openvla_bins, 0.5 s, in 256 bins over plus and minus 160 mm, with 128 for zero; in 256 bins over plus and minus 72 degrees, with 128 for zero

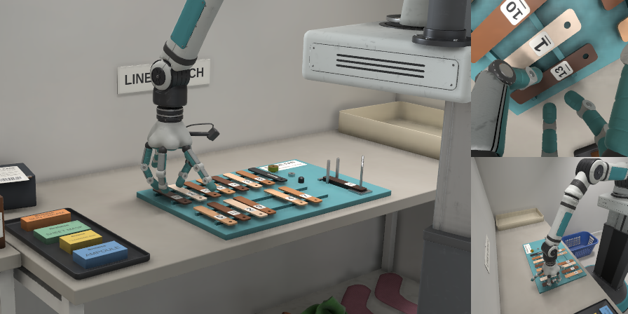R -151 61 1792, -3 96 27, -77 15 -62, 38, tips 0 -27 147, 112 -36 130, 16 22 147, -16 22 147, -112 -37 129. Camera 596, 3 -96 -27

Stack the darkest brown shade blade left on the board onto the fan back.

128 147 133 128 128 128 45 128 135 126 128 128 129 125 123 126 131 124 126 129 128 129
